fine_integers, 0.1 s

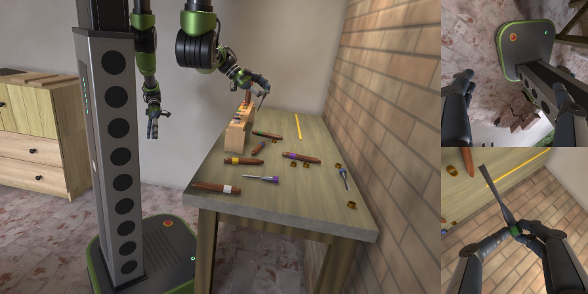R 484 -93 986, 90 -28 -33, 42 70 58, 9, tips 0 -15 144, 12 15 147, -12 7 144. L 139 287 689, -20 -33 -92, -16 -92 36, 126, tips 0 75 145, 12 -74 147, -12 -74 147. Base. Camera -302 -886 1181, 54 74 -39, 82 -56 8
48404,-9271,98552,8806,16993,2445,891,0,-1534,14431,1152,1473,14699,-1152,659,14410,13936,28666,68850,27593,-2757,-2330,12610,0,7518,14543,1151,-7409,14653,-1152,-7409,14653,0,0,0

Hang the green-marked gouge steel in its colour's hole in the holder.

46861,-6002,99594,6409,16734,2535,6,0,-571,14088,1152,-216,14000,-1152,450,14306,13938,28635,68854,27583,-2752,-2342,12610,0,7519,14542,1151,-7410,14652,-1152,-7410,14652,5,8,-1
